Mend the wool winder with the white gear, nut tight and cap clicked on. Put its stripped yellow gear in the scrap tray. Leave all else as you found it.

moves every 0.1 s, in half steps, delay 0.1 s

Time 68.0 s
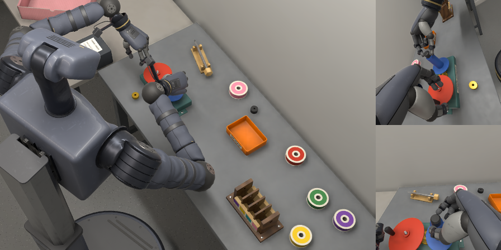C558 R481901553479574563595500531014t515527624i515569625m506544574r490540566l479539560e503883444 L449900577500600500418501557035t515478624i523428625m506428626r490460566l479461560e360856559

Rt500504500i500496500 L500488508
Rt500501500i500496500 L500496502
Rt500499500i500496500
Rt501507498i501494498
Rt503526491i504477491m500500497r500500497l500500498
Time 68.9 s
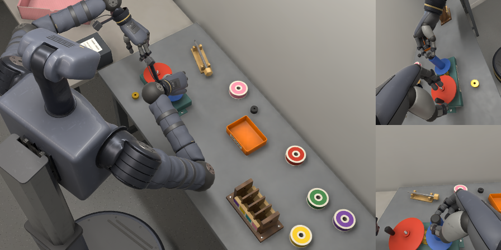C558 R481901553479574563595500531006t515532624i516563625m507544571r490540563l479539557e503883444 L449898578500600500419501559035t515478624i523428625m506428626r490460566l479461560e361856560

Rm500500497r500500497 Lt500524501i495474501m499524472
Rm500500497r500500497l500500498 Lt500528498i493473497m500523457
Rm500500497r500501497l500500498 Lt500521497i494483496m501509466
Lm501502484
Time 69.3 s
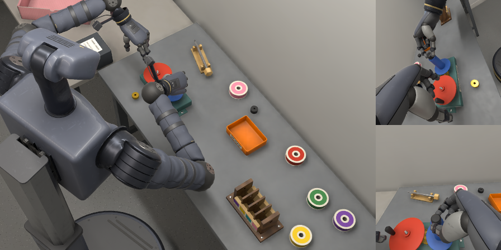C558 R481901553479574563595500531006t514532624i515564625m507544568r490540560l479539554e503883444 L449898578500600500419501559059t515502626i519401626m505454595r490460566l479461560e361856560

Rm500500497r500501498l500501498 Lm500501494
Lm500501496
L502500500500502500500t500492501i500503501
R502494500t507543475m500501499r499501499l500501499 L506502502500506500500t500484502i499511502
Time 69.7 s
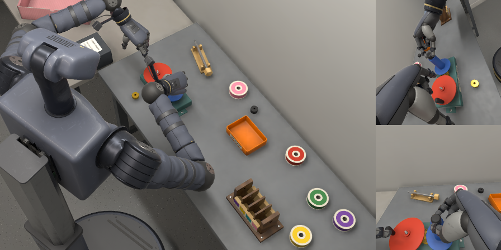C558 R481901553479574563595500532006t514532624i515564625m507544564r490541557l479540552e503883444 L449898578500600500419501559072t515512623i515394624m506456576r490460566l479461560e361856560

R502490500 L512504506500510502500t500485501i500511501
R502484500 L524508512502520502500t500488500i500513500
R502478498r500502499l500501500 L536512519502530500500t500489500i500511500
R502478498 L540514521500534500500t500487500i500512500
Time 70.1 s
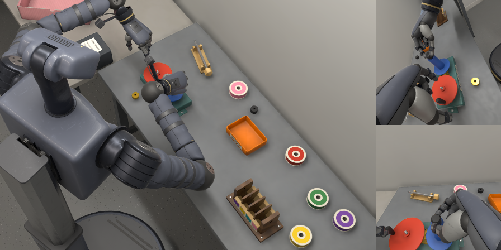C558 R481899553479575563595500531006t514533623i515564625m507545563r490542556l478541551e504883445 L452900580500600500427500568045t515494625i515410625m506456574r490460566l479461560e372855561

R502484500 L540512521500532500500t500487500i500512500
R500486500t508541477i510456473 L530510516500526500500t500490500i500512500
R498486500 L516506510502516500500t500492500i500512500
R498486500 L506502504502506500500t501493499i501510499m500500499r500500499l500500499
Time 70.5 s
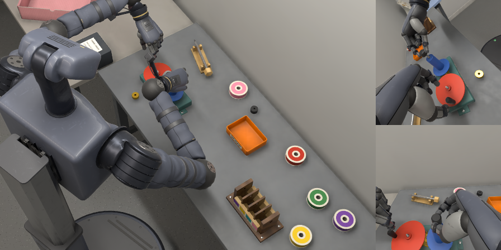C558 R481896553479574563595500531006t514534623i515565625m507545563r490543556l478542551e504882445 L460902584500600499442500582025t515480625i515424625m506456574r490460566l479461560e385853561

R498486500 Lt500501500i500502500m501500500r499500500l501500500
R498492498 Lt500495499i500506499m501500500
Lt502479493i503522493m500500498r500499498l500500498
R500500500 Lt500496499i500503499m499500500r501500500l500500501
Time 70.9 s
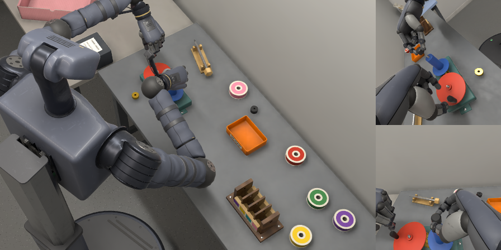C558 R481893553479574563595500531006t516534623i515565624m507545563r490543556l478542551e504882446 L460902584500600500445500583013t515473624i516434625m507456574r490460566l479461559e387852561

Lt500506502i499492502r500500501l500500501
Rt505538479i509458477
R498490498t504532485i507464483m500500499 L500506500
R498482494t503525490i506470488 L500516500
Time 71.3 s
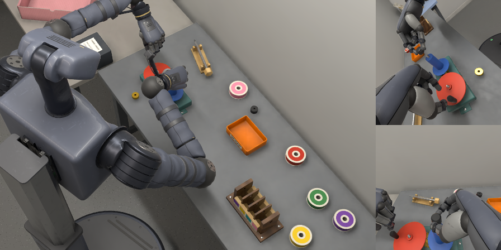C558 R481893553479574563595500531006t516534623i515565625m507545563r490543556l478542551e504882446 L460902584500600500444500583014t515473624i516433625m506456574r490460566l479461560e387852561

R496504476t502522492i505474490e508502482 L500530498
R495536454t502521493i504477492e509512456 L500542498
R491558440t502520493i502479493e503522436 L502540498500502500500
R489568436t505519493i498481493e497522430 L500530498
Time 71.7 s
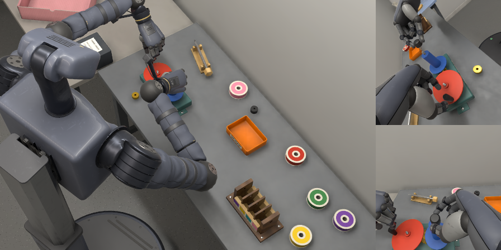C558 R480895547479575563595500531007t513532624i521563625m507545562r490543556l478542551e505883442 L460909584500600500444500583015t515475625i516432625m506456574r490460566l479461560e388854560

R487574436t505519494i501482494e495518428 L500522500500500500500
R487576436t504517494i501483494e495514428 L500518500t500495500i500502500
R489576436e495512430 L500510500t500494500i500504500
R489574436t502517495i502484495e493508434 Lt500494500
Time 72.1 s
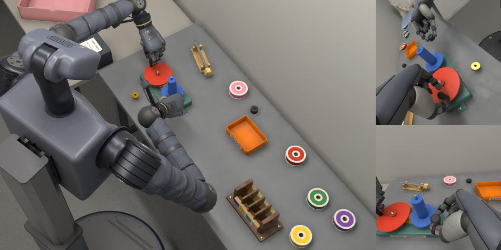C558 R477911533479574564595500531008t516531624i516564625m507545562r490543556l478542551e504887426 L460914584500600500445500584014t515473625i516432625m506456574r490460566l479461560e390856559

R491572442t501516495e491506442 Lt500495500i500504500
R491570452e489504454 Lt500495500i500504500
R494558472e490504474 Lt500500499i500504500
R498544490e492504490 Li500505500
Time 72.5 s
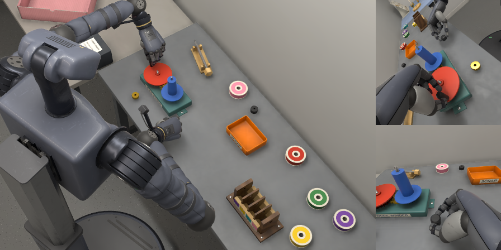C558 R475927521479574564595500531008t516531624i515564625m507545562r490543556l478542551e503889413 L460915584500600500445500583005t515467625i516437625m506456574r490460566l479461560e390856559

R500530500e492504500 Li500505500
R500520500e494502502 Lt500494499i500504499l500500499
R500510500 Lt500488498i501507497m500500497r500500497l501500497
R500504500t500513496i502487496 Li501508496
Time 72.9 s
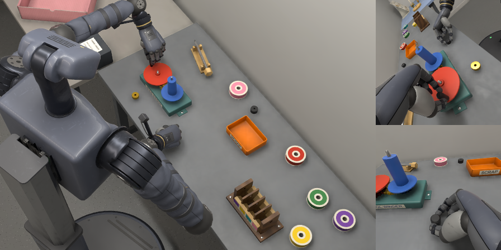C558 R475935519479574564595500531008t516531624i515564625m507545562r490543556l478542551e501889412 L460915584500600500445500584004t515468624i516441626m506456574r490460566l479461560e390856559

Rt500505499i501495499 Lt501489497i502509497m500500497r500500497l501499497
Rt500499500i500501500 Lt501489497i502510497m500500497r500500497l501500497
Rt500498500i500502500 Lm500500497l500500498
Rt501497500i500503500 Lm500500497r500500497l500500498
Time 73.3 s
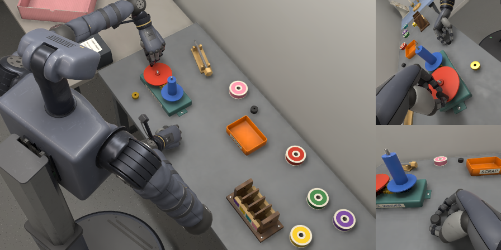C558 R475935519479574564595500531010t515530624i515565625m507545562r490543556l478542551e501889412 L460915584500600500445500583002t515466624i516440625m506456570r490460562l479460556e390856559

Rt501497500i500504500 Lt501489496i501511496m500500497r500499497l500500498
Rt500493500i500506500m500499505r500499502l500500502 Lt501488496m500500497l500499498
Rt499494500m500498507r500498506l501498505 Li501512496m500500497r500499498l500499498
Rm500498507r500499504l501497504 Li502512496m500500497r500499498
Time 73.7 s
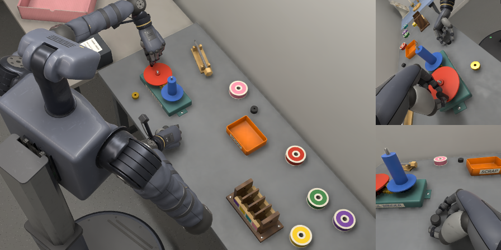C558 R475935519479574563595500531017t516525624i515570625m507544563r490543556l478542552e501889412 L460915584500600500445500583002t515466624i516440625m506456566r490459559l479460553e390856559

Rm499500506r500498506l501498504 Lt501487496l500499499
R500490500t500495500i500505500m499501505l500500503 L500490500i502513496m500499498r500499499l500499499
R500478502 L500478500l500499499
R504460514t500496500r500500502l500500502 L500462500t501486496i502514495r499499499
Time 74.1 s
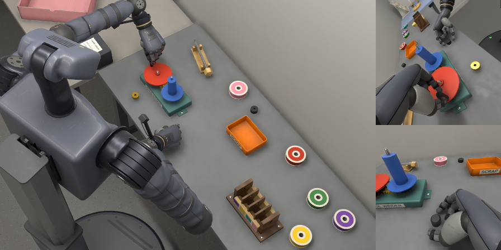C558 R475934519479574563595500531023t515520624i515574625m506543572r490540564l478539557e501889412 L460914584500600500445500584002t515465624i516440625m506456563r490458557l478459552e390856559

R506440530r500500502 L500444500t502485495i503516494
R507428546498500498500e513494550 L500438500t501488496i502511496r500499499
R509424558496500498500m500500501e513492566 L498444500
R509430560e509492566 L482464506t499502502i499497502m500501512r500502510l501503509
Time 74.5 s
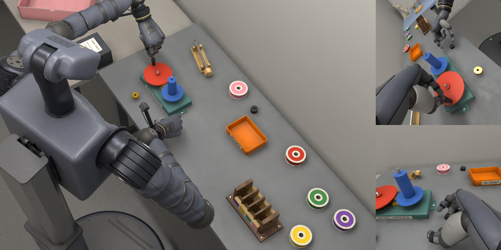C558 R476920527480575563595499531029t515516624i515577625m506544574r490540566l478539559e504888422 L460902584500600500445500583000t516458622i517448623m506455562r490457556l478458551e387852561

R505460536 L480488508t499501502i499499502
Lt500499501
Lt500497500i500504500
R502500496 Lt501495498i501505498
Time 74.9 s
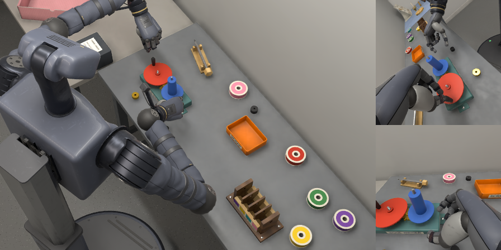C558 R477913534480576562595499531029t515516624i515577625m506544574r490540566l478539559e504887427 L458899585500600500445500583000t515459624i516446626m506456574r490459566l479461560e385851562

R502496502 Lm500500499l500500499
R500490510 Lt500503499i500497499
R502476520 Lt500513500i499488500m500501500l501500500
R505460532498500500500 Lt500516501i499486501
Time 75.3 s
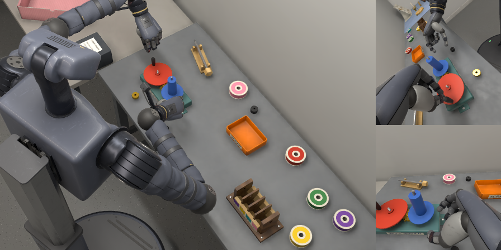C558 R477911535480576562595500531029t515516624i515577625m506544574r490540566l478539559e504887429 L458899585500600500445500584000t515460624i516445625m506456573r490459566l478461559e385851562

R509450540 Lm500500501
R509448542498500500500e507484552 Li499495500
R507454536498500500500
R506468524
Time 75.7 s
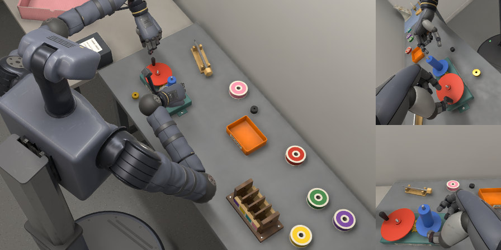C558 R479901544480576561595500531029t515516624i515577625m506544574r490540566l478539559e505884440 L458899585500600500445500584015t515474625i515433625m506456575r490459566l479461559e385852562

R502482514 L502502498
L506506496
L512512494
L514514494
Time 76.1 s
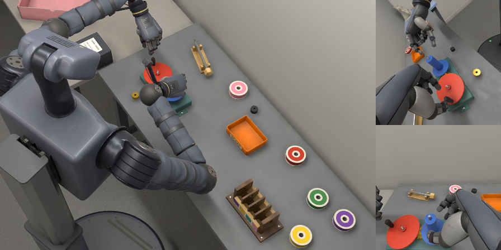C558 R480897546480577561595500531029t515516624i515577625m506544574r490540566l478539559e505884442 L458900585500600500445500583015t515475625i515432625m506456575r490459566l479461559e385852562

L510512496
L504506498
hold
hold
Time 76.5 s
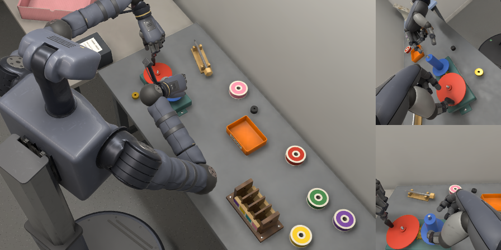C558 R480897546480577561595500531029t515516624i515577625m506544574r490540566l478539559e505884442 L460902584500600500445500583015t515475625i515432625m506456575r490459566l479461560e387853561

R502508504 L502504500500506500500
R504520508 L506512502500514500500
R506538516 L510522506500524500500
R506548520e492502504 L510530506500530500500
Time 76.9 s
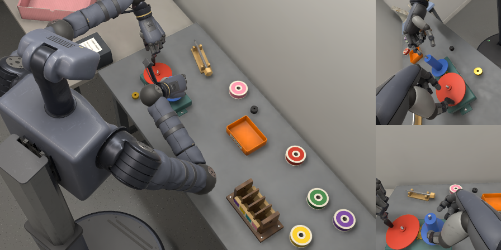C558 R480901548480577561595500531029t515516624i515577625m506544574r490540566l478539559e504884442 L461904584500600500451500587015t515475625i515432625m506456575r490459566l479461560e393851560

R504544520 L508536504500522500500
R502534516 L504540502
R500526510 L500534500
R498518508t500504500i500496500 L498526500t500494500i500504500
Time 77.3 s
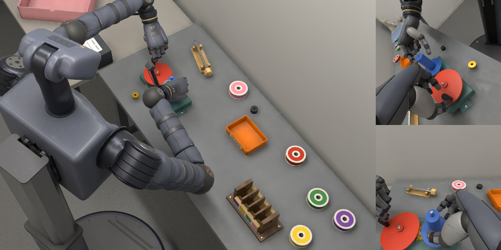C558 R481909551480577561595500531029t515516624i515577625m506544574r490540566l478539559e502885442 L463911585500600500463500593015t515475625i515432625m506456575r490459566l479461560e401850558

R496510504498500500500t500505500i500495500 Li500505500
Rt500505500i500495500 L500504500t500494500i500505500
Rt500504500i500495500 Lt500495500i501505500
Rt500504500i500495500 Lt500495500i501505500
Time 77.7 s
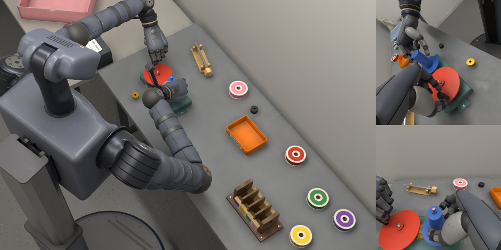C558 R481912552480577560595500531022t515521624i515573625m506543574r490540566l478539559e501885443 L463915585500600500463500593008t515469625i515437625m506456575r490459566l479461560e402851557

R500498500t500504500i500495500 Lt500500499i501505500
Rt500504500i499500500 Lt500497499i500501500
Rt499500500i500498500 Lt501490497i501507497m500500498r500500499l500499499
R500500500t500506498i501492498m500500499r500500499 Lt502483495i502513495m500500497r500500497l500500498
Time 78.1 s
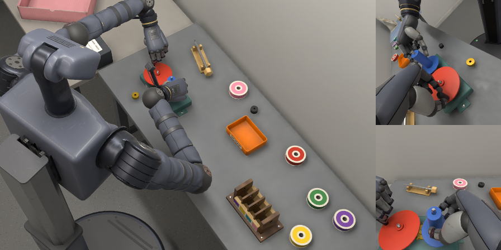C558 R481912552480577560595500531018t515524625i515571626m506544574r490540566l478539559e501885443 L463915585500600500463500593005t515468625i516440626m506456575r490459566l479461559e402851557

Rt501512497i502485496m500500497r500500497l501500497 Lt501481494i502516494m500500497l501500497
Rt501517496i502482495 Lm500500497r500500497l501500497
Rm500500497r500500497 Lm500500497r500500497
Rm500500497r500500497l501501498 Lt502483494m500500497r500500497l500500498
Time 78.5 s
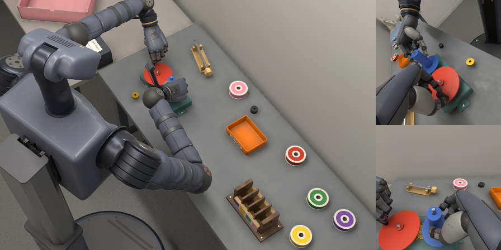C558 R481912553480577560595500531015t515525624i515568625m506544571r490540563l479539556e501885443 L462915585500600500463500593002t515466624i516441625m506456570r490459562l479461556e402851557

Rt502516496m500500497l501501498 L502498498m500500497r500500497l500500498
Rm500500497r500500497l500500498
Rm500500497l500500498 Lm500500497r500499497l500499498
Rm500500497r500501497l500500498
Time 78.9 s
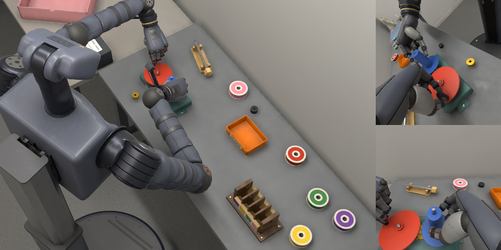C558 R481912553480577560595500531015t515525624i515568625m506544568r490540560l479540554e501885443 L463915585500600500463500593002t515466624i516441625m506456567r490460559l479461554e402851557

Lm500500497r500499498l500499498
Rm500500497r500501498l500501498
R500492500 L500490498m500499497r500499499l500499499
R500480500 L500478498
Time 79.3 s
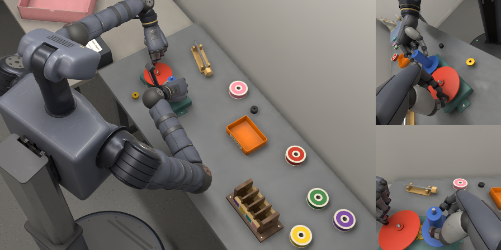C558 R481912552480577560595500531015t515525624i515568625m506544564r490541557l479541552e501885443 L463915585500600500463500593003t515466624i516441625m507456564r490459557l478459552e402851557

R500464500m500501499r499501499l500501499 L500464498
R500450498e512488512 L502446500
R498442498e514486516 L500436500
R500442498r500502499e512486516 L496442498r500499499l500499500
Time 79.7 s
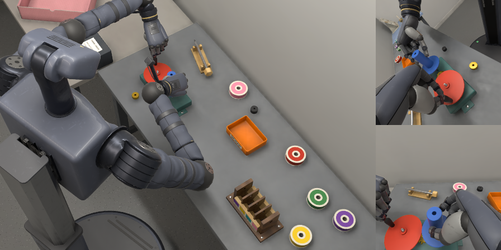C558 R481903552480577560595500531016t515525624i515568625m506545563r490542556l478542551e503884445 L463906585500600500463500593000t516458622i517448623m507455562r490458557l478459551e399850559

R500442500e510486518 L480460504500500500500
R500454500 L464484511t499502502i499497502m500502512r500502510l501502509
R498476500 L474498508
Lt500500502i500499502
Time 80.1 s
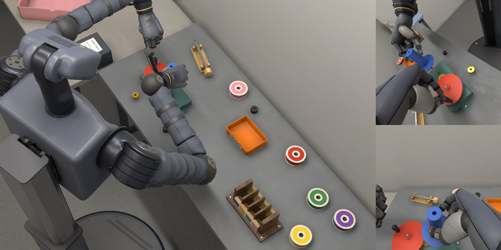C558 R481892553480577560595500531016t515525624i515568625m506545563r490543555l478542550e505881448 L458899587500600500463500593000t515459623i516446624m507457569r490459562l479460556e393848562

Lt500497501i500502501
R502500498 L502500498t500500501i500501500
R500490498 Lt500513500i499489500
R500478500 Lt500516499i499486499
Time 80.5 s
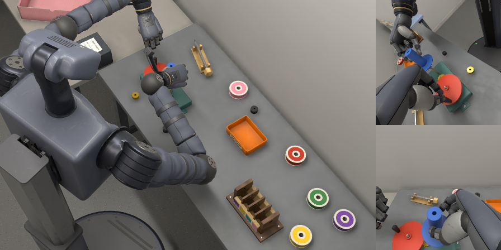C558 R481892552480577560595500531016t515525624i515568625m506545563r490543555l478542550e505881449 L458899586500600500463500593000t515460625i516445626m507457574r490460566l479461560e392849562

R498462500 Li499488500
R500450500 Lt500506500
R504444496
R506444490e514482516
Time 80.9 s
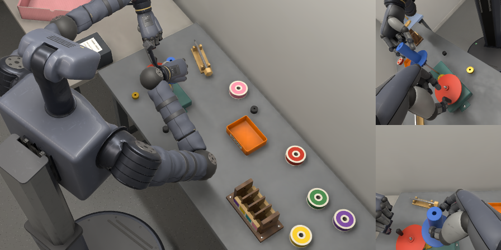C558 R481883552480577560595500531016t515525624i515568625m506545563r490543555l478542550e505879451 L458899586500600500463500593015t515475624i515432626m507457574r490460566l479461560e392849562

R521474468e526492482
R539518441e533508433
R551546425500500502500e536514401 L506502498
R553550421e534508393 L516510494
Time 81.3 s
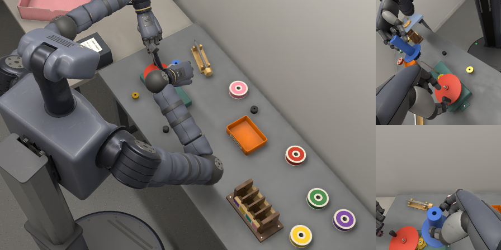C558 R487881543480577560595500531016t515525624i515568625m506545563r490543555l478542550e510878446 L458899587500600500463500593015t515475625i515432626m507457574r490460566l479461560e392849562

R551550423e532502391 L522516492
R549552427e526492390 L522516494
R543562433498500502500e520488396 L514510496
R539572441e512488406
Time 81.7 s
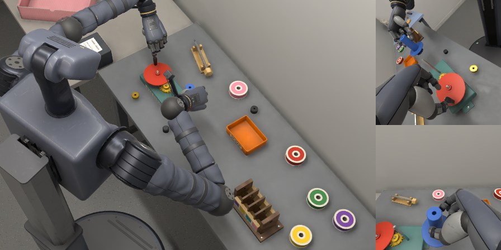C558 R499895525479577560595502531016t515525624i515568625m506545563r490543555l478542550e518878416 L463902585500600500463500593015t515475625i515432626m507457574r490460566l479461560e398849560

R527582458e497496430
R512586480e485506460
R502576494e482512482
R500556500
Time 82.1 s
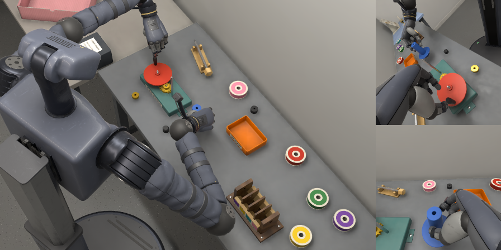C558 R503911519478577560595502531016t515525624i515568625m506545563r490543555l478542550e517878407 L463902585500600500463500593015t515475625i515432626m507457574r490460566l479461560e398849560

R500536502
R500524500 L500500500
R500514498
Rt501515496i503485496
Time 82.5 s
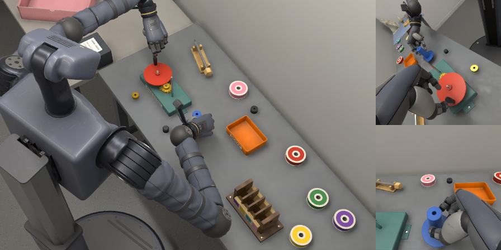C558 R503919519478577560595502531016t515525624i515568625m506545563r490543555l478542550e514880405 L463902585500600500463500593015t515475625i515432626m507457574r490460566l479461560e398849560

Rt500507499i501493499
Rt500499500i499500500
Rt500498500i499502500
Rt500497500i500503500
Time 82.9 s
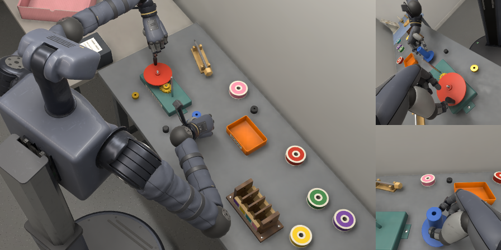C558 R503919519479577560595502531018t515524624i515569625m506545563r490543555l478542550e514880405 L463902585500600500463500593015t515475625i515432626m507457574r490460566l479461560e398849560

Rt500497500i500504500
Rt500494500i500506500m500499504r500499502l500499501
Ri500505500m500499506r500498506l501498505
Rm500500506r500498504l500498504
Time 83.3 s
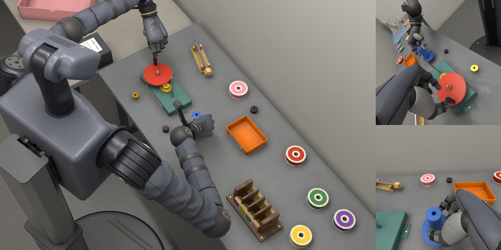C558 R503919519479577560595502531025t515519624i515575625m506544565r490543557l478541551e514880405 L463902585500600500463500593015t515475625i515432626m507457574r490460566l479461560e398849560

Rm500500506r500497504l501499506
R500496494m500500505r500498504 L500502500500504500500
R502490484m500500504l501499504 L504508502500510500500
R505478466r500500502l500500502 L508518502500516500500
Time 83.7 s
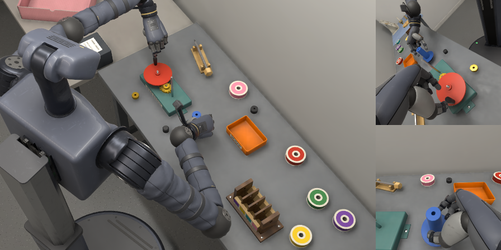C558 R503918518479577560595502531028t515517624i515577625m506544573r490539564l479539558e514879404 L463903586500600500466500594015t515475625i515432626m507457574r490460566l479461560e400848560

R509464444r500500502l500500501 L510530502500522500500
R511454428e529450434 L506536500500520500500
R511448418r500501501e533434427 L504536498
R511446418r500501501e531426427 L502536500
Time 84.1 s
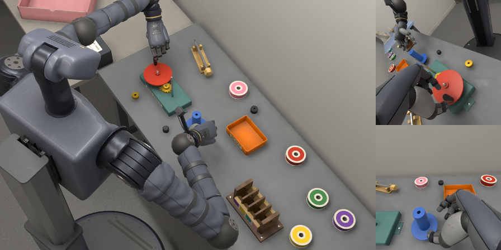C558 R505910505479577560595502531029t515517624i515577625m506544574r490539565l479539559e518873395 L464909586500600499478501598015t515475625i515432626m507457574r490460566l479461560e410845557

R509450424 L498528502e552482475
R507460440 L498516500t500493500i500506500e536488483
R505474460 L500506498502502500500e500504502
R502486480 Lt500494500i500506500e484512510
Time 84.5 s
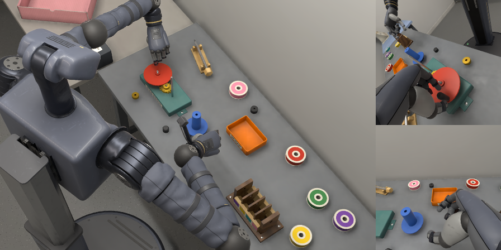C558 R507900490479577560595502531029t515517624i515577625m506544574r490540566l479539559e524856380 L464915585500600500478501598010t515471625i515435626m507457574r490460566l479461560e419842552

R500494494 Lt500494500i501506500
Lt500500499i501506500
Lt500498499i500503499
Lt501492498i501508497m500500499r500500499l500500499
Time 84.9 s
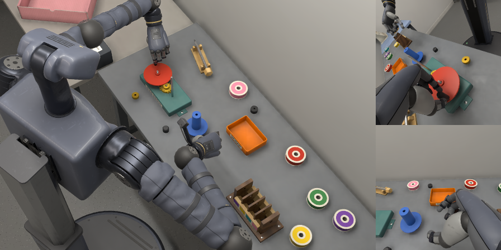C558 R507899489479577560595502531029t515517624i515577625m506544574r490540566l479539559e524853378 L464915586500600500479500598005t515469624i516440626m507457574r490460566l479461560e416844553

Lt502484496i502513495m500500497r500500497l500500497
Lt502480494i503516494
Li503516494m500500497r500500497l501500497
Li503517494m500500497r500500497
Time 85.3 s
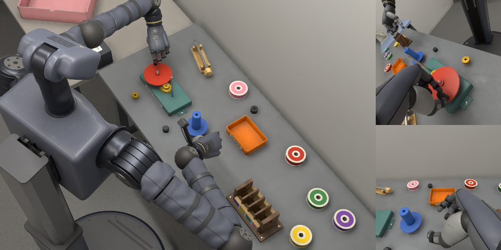C558 R507899489479577560595502531029t515517624i515577625m506544574r490540566l479539559e525853378 L464915586500600500479500598002t515466625i516441625m507457572r490460563l479461557e416844553

Lm500500497r500500497l501499498
R500500502502500500500t500504500i500496500 L500498500m500500497r500500497l500500498
R496500512504498494500 L500488500
R490498528506494484500t501509499i501491499m500500498r500500498l500500498 L500474500m500500497r500499497l500500498
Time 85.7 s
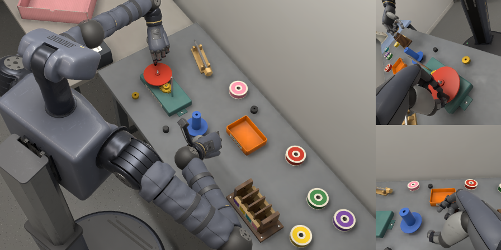C558 R507899489479577561595501531026t515518624i515575625m506544574r490540566l479539559e524853378 L464914586500600500479500598002t515466625i516441626m507456568r490460560l479460555e416844553

R481498556512490472500t500501500i500498500m500500501r499500500l501500500 L500458502
R473498580515486464500t500507499i501492499m500500499r500500499l500500499 L502438502m500500497r500499498l500499498
R464498595511484460500t499498500i499502500m500500501r500500501l500500501 L498436498e470486524
R458498607507484462500m500500501e470580602 L492446500i501511496m500499498r499499499l500499499e470486520
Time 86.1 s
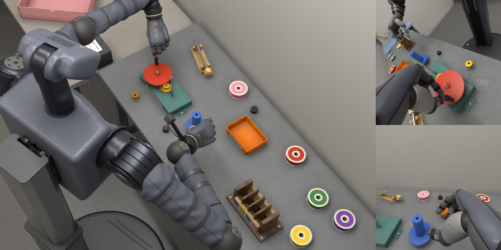C558 R503899503490575565589478539016t515525624i516568625m506544573r490540565l479539559e519866386 L464904586500600501479499598000t515459623i517449624m507456565r490459557l479460552e409845557

R456496607499486468500e476564612 L468470511t500503502i499497502m499500510r500501509l500502508e456500519
R473498566494492480500 L468494511t500501502i500499502
R490498520 L484504504t500499501i500501501r500501507
Lt500497500
